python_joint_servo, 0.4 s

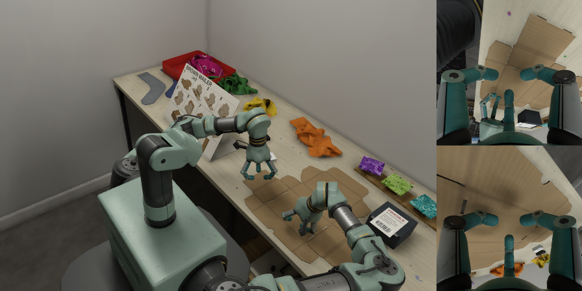R joints 83 25 -92 92 -113 75 135, 549 -12 35, 7 38 -92, -1 93 38, 40, tips 0 -28 133, 24 14 133, -24 14 133. L joints 72 37 -58 101 -144 129 62, 525 173 111, 3 -17 -98, 65 75 -11, 40, tips 0 28 132, 24 -14 133, -24 -14 132. Torso joints 322. Base. Camera -149 -433 984, 48 61 -63, 80 -60 3
right.servo_j([1.451, 0.441, -1.602, 1.608, -1.971, 1.301, 2.359])
right.gripper.move(0.040)
right.move_thumb(0.000, -0.028, 0.133)
right.move_index(0.024, 0.014, 0.133)
right.move_middle(-0.024, 0.014, 0.133)
left.servo_j([1.265, 0.647, -1.020, 1.762, -2.510, 2.253, 1.086])
left.gripper.move(0.040)
left.move_thumb(0.000, 0.028, 0.132)
left.move_index(0.024, -0.014, 0.133)
left.move_middle(-0.024, -0.014, 0.132)
torso.move(0.322)
base.move(0.000, 0.000, 0.000)

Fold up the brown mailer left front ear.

right.servo_j([1.450, 0.440, -1.602, 1.607, -1.972, 1.300, 2.358])
right.move_index(0.025, 0.014, 0.133)
left.servo_j([1.206, 0.652, -0.987, 1.765, -2.525, 2.234, 1.409])
left.gripper.move(0.041)
left.move_index(0.024, -0.014, 0.132)
torso.move(0.323)
